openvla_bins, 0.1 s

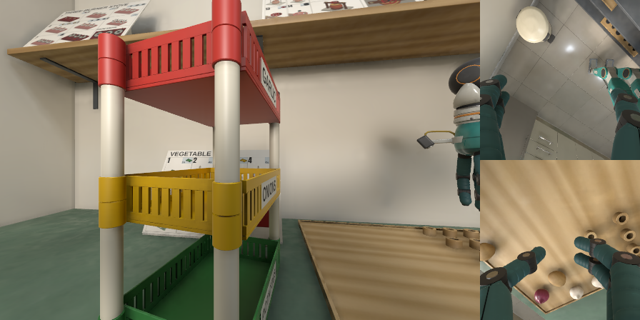R 455 77 348, 0 100 -1, 67 0 74, 36, tips 0 -27 145, 12 26 147, -12 26 147. L -522 -28 -214, 0 100 0, 89 0 45, 126, tips 0 75 145, 12 -74 147, -12 -74 147. Base. Head -27 0. Camera 1089, 0 -100 0

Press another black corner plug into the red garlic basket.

146 140 132 128 128 128 72 128 128 128 128 128 128 128 128 128 128 128 128 128 128 128 255 128 128 128 128 128 128 128 128 128 128 128 128 128 128
